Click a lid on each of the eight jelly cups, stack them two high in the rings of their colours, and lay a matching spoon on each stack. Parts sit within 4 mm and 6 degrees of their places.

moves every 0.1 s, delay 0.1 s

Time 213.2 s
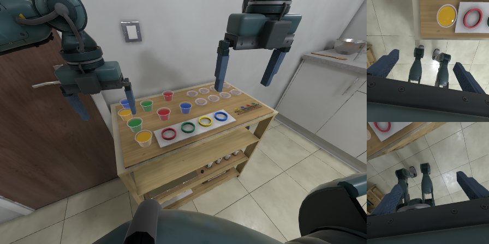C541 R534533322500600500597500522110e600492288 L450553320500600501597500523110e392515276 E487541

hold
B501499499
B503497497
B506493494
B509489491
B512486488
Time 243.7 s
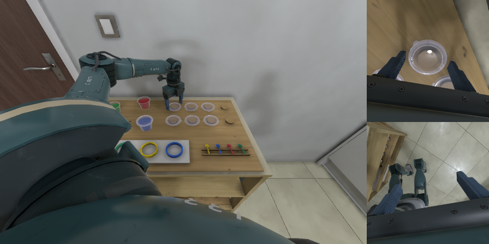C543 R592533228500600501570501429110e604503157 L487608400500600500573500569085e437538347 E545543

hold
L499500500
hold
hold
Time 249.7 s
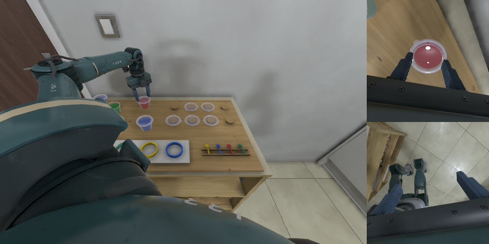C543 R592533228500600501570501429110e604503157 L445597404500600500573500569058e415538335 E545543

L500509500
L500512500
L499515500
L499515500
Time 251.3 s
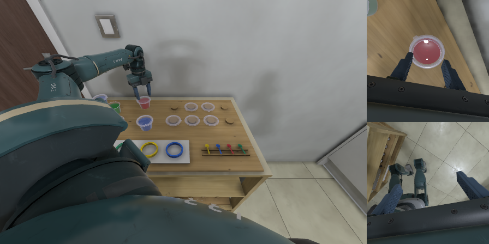C543 R592532228500600501570500429110e604503157 L449594404500600500572500570067e417537336 E545543

L544503498500488500500e519495512
L552504498500484500500e525494515
L557505497500481500500e529495515
L558505496500479500500e532497516
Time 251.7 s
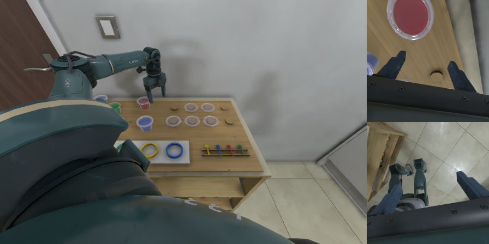C543 R592533228500600501570500429110e604503157 L471597403500600500554500584085e427536343 E545543

L558504497501479500500
L558505497501479500500
L558505497500480500500
L552505497500483499500
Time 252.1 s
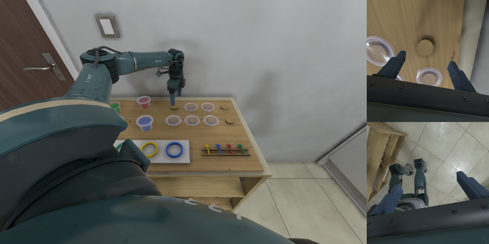C543 R592533228500600501570501429110e604503157 L496598401499600500525500597085e444535349 E545543

L543506497500487499500
L529508498500492500500
L518509499500496500500
L508506500
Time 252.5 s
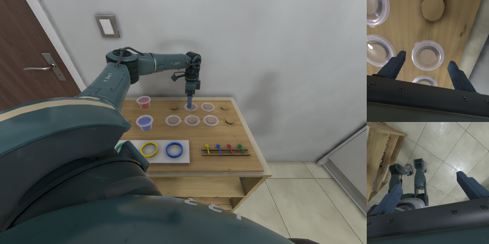C543 R592533228500600501570501429110e603503157 L510601401500600499512501599085e456536351 E545543

hold
hold
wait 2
L499508500
L499516500
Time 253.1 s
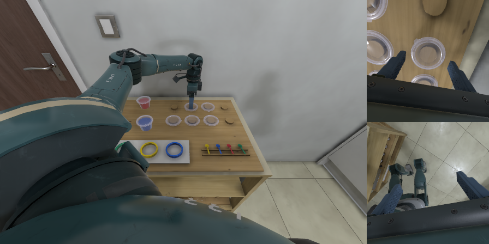C543 R592533228500600501570501429110e604503157 L511602401500600500512500599085e456537351 E545543

L499517500
L500512500
L500507499
hold
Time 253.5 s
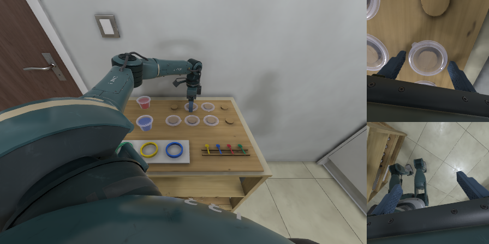C543 R592533228500600501570501429110e604503157 L511608401500600500512500599085e457539351 E545543

hold
hold
L500499501500500500497
L500500501500500500496
L500500500
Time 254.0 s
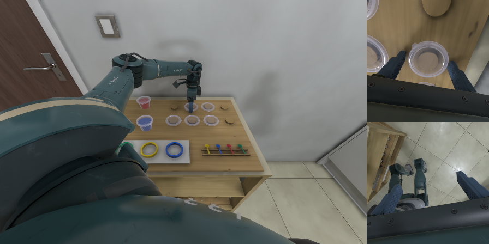C543 R592533228500600501570501429110e604503157 L511608401500600500512500599081e457539351 E545543

L500500499500500500497
hold
L500500500500500500497
hold
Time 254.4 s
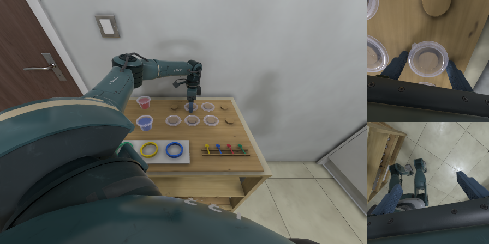C543 R592533228500600501570501429110e604503157 L511608400500600500512500599077e457539351 E545543

hold
L499495500
L497485500
L486479499
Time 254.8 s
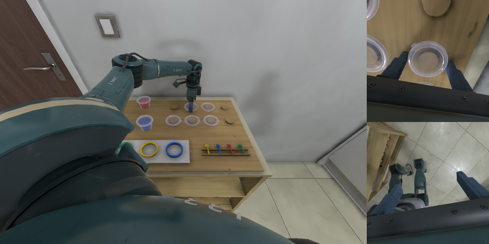C543 R592533228500600501570501429110e604503157 L510607400500600500512500599077e456538351 E545543

L469478498
L454482497
L445489495e452494487
L440494494500500500500
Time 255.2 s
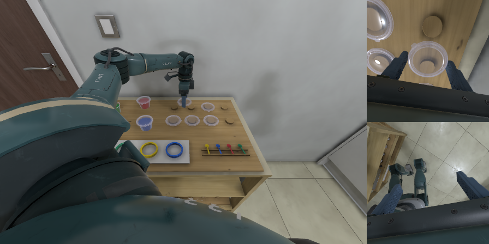C543 R592533228500600501570501429110e604503157 L495598399500600500512500599077e439535347 E545543

L439495494
L439495495
L440495495
L440495495
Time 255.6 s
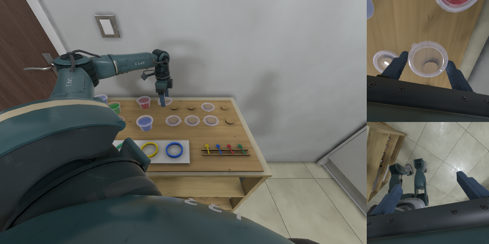C543 R592533228500600501570501429110e604503157 L469597397501600500512500599077e419537338 E545543

L440494494
L440495494
L440495494500499501500
L440495495
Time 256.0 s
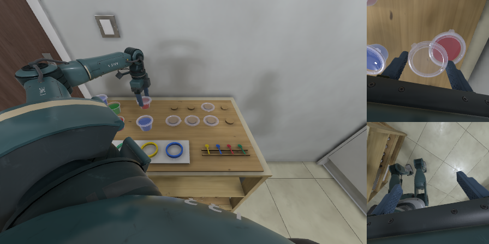C543 R592533228500600501570501429110e604503157 L442594394501600500512500599077e406539326 E545543

L440495494e483508479
L443496494e486510482
L449498495
L460500496
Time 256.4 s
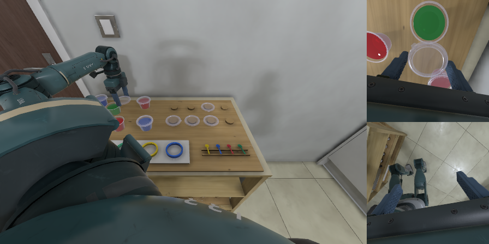C543 R592533228500600501570501429110e604503157 L417593391501600500511500599077e399542318 E545543

L474504498
L486505499
hold
L499501500
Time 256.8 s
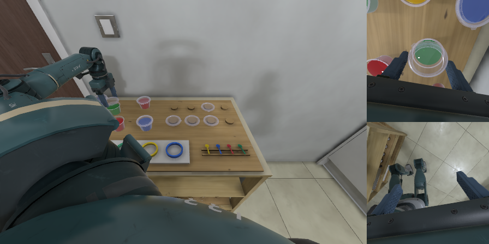C543 R592533228500600501570501429110e604503157 L407594390500600500511500599077e398543316 E545543

hold
hold
L502508501
L502516501
L501516500
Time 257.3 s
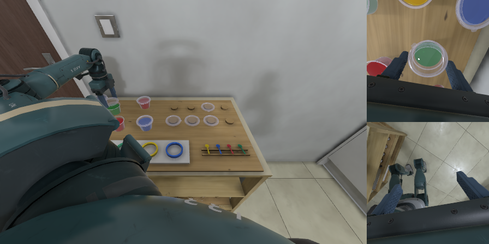C543 R592533228500600501570501429110e604503157 L407597391500600500511500599077e398542316 E545543

L500511500
L500506500
hold
hold
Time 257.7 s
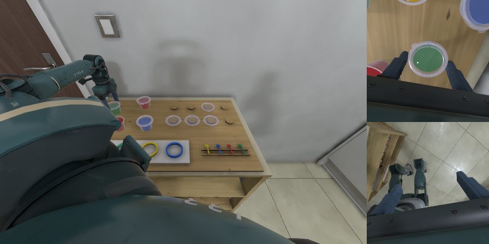C543 R592533228500600501570501429110e604503158 L407601391500600500511500599077e398542317 E545543

L500501500500500500506
hold
hold
hold
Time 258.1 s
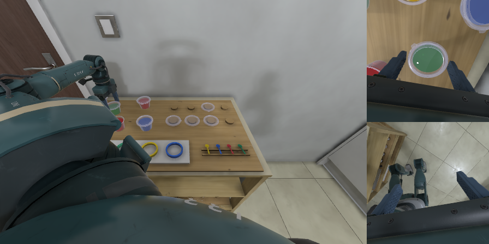C543 R592533228500600501570501429110e604503157 L407601391500600500511500599083e398542316 E545543

L500496500
L500491500
L500491500
L500495500
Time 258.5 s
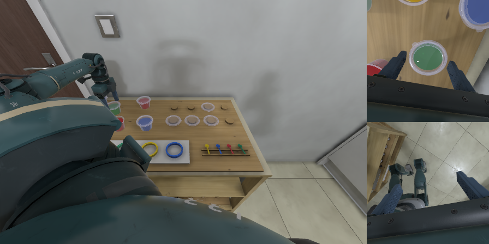C543 R592533228500600501570501429110e604503157 L407598391500600500511500599083e398542316 E545543

hold
hold
L500500500500500500475
hold
hold
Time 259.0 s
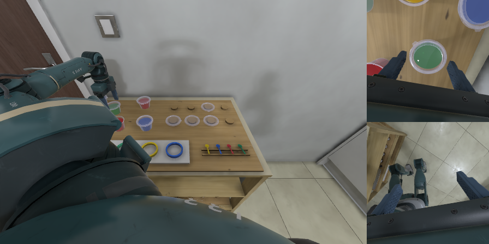C543 R592533228500600501570501429110e604503157 L407598391500600500511500599075e398542316 E545543

hold
hold
hold
L500501500
L500505500
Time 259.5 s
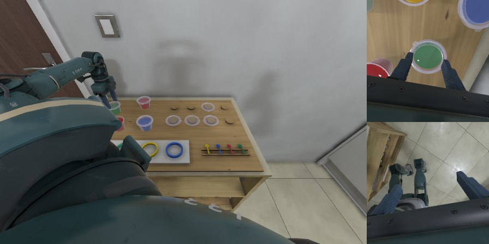C543 R592533228500600501570501429110e604503157 L407598391500600500511500599058e398542316 E545543

L500510500
L500512500
L500515500
L499515500
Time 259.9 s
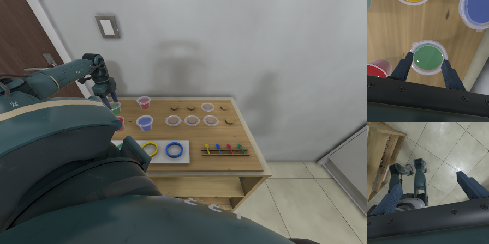C543 R592533228500600501570501429110e603503158 L407600391500600501511499599058e398542317 E545543

L499514500
L500508500
L500500500
L500492500e500504500
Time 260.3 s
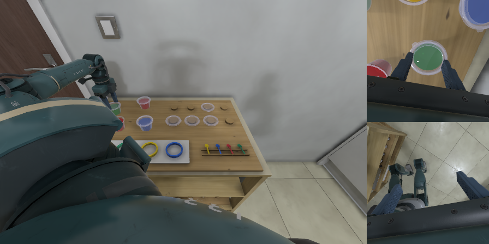C543 R592533228500600501570501429110e603503158 L407599391500600500511500599058e398542317 E545543

L500485500
L500488500
L500496500
hold
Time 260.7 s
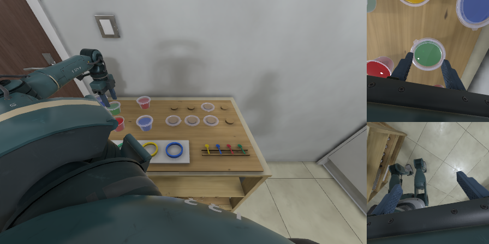C543 R592533228500600501570501429110e604503158 L407595391500600500511500599058e398543316 E545543

hold
L510496500500500500527
L521494501500501500500
L536496503500504500500
